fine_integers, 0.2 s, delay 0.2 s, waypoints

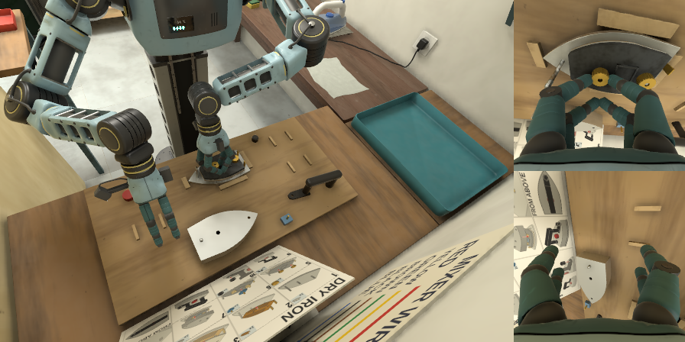R 534 -269 934, 43 -3 -90, -90 -2 -43, 112, tips 19 -64 131, 19 64 131, -19 64 131, -19 -64 131. L 421 -73 870, 28 3 -96, -15 99 -1, 18, tips 18 18 131, 19 -16 131, -19 -6 127, -19 7 127. Base. Camera 803 -249 1507, -42 36 -83, 49 86 13
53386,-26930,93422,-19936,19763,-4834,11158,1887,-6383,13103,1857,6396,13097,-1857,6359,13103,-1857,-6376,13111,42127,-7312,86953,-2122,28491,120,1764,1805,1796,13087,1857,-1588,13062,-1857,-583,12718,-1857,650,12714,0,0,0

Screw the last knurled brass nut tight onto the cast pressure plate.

53461,-26872,93447,-19995,19708,-4849,11138,1882,-6378,13107,1857,6387,13104,-1857,6351,13110,-1857,-6367,13119,42024,-7310,86954,-2149,28497,112,2785,1803,2264,13108,1857,-2075,13074,-1857,-1040,12763,-1857,1138,12734,-4,14,1
